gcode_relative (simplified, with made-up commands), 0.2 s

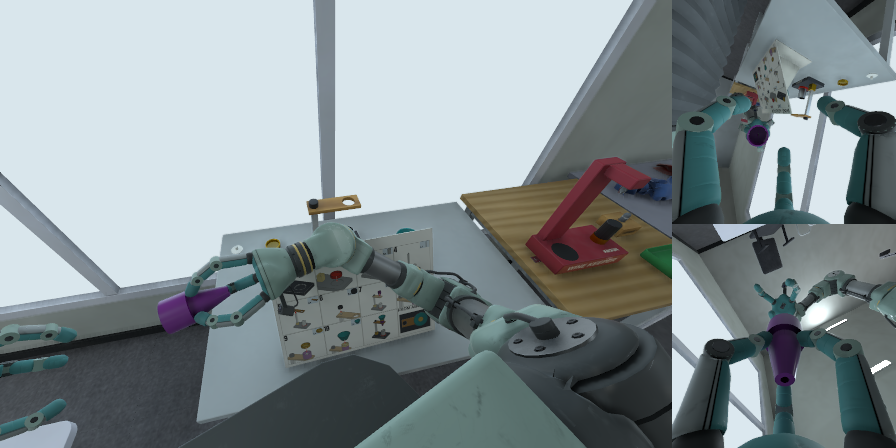R 381 40 321, 1 100 -2, -61 3 79, 31, tips 0 -23 146, 21 13 146, -19 11 146. L 402 248 282, 4 -81 -58, 66 46 -59, 85, tips 0 50 146, 44 -25 147, -43 -25 147. Base. Head -29 44. Camera 97 -39 689, 63 -36 -69, -49 -87 0

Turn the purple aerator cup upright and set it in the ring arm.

T1 G91 G1 X-3.6 Y7.0 Z-21.2 A0.5 B0.1 C0.1 S15.6
T2 G91 G1 X-5.5 Y-16.7 Z0.6 A-3.0 B-6.3 C-3.8 S85.0
